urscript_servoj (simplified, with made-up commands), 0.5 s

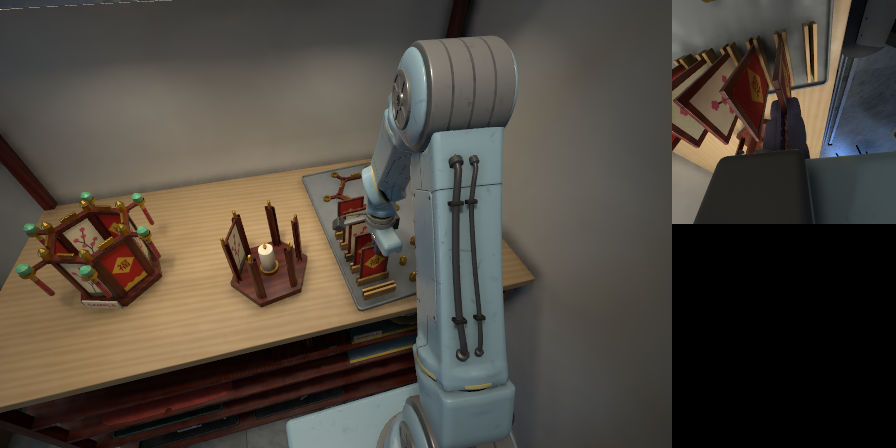R joints 5 30 -3 121 -6 34 67, 482 -59 149, 0 -1 -100, -100 -8 0, 4. Torso joints 579. Base. Camera 18 164 747, 67 -18 -72, -25 -97 0
servoj([0.0954, 0.5149, -0.0514, 2.1148, -0.1110, 0.5913, 1.1689])
rq_move(242)
set_torso([0.579])
set_base([0.000, 0.000, 0.0000])

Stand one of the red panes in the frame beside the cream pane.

servoj([0.0689, 0.3715, -0.0742, 2.0521, -0.1855, 0.8343, 1.1225])
rq_move(255)
